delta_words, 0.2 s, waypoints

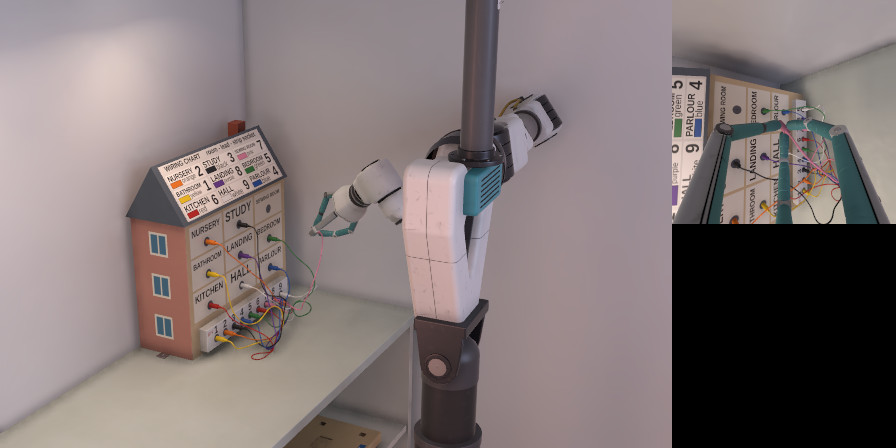R -48 764 2154, -47 61 63, 17 77 -62, 9, tips 0 -11 198, 9 6 199, -9 5 199. Base. Camera 1011, 0 33 94, 100 1 0

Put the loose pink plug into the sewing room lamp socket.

R left 17 up 10 away 29 tipaway 9 ccw 17 tipright 5 close 9t500502499i486497495m514497495 B500500500
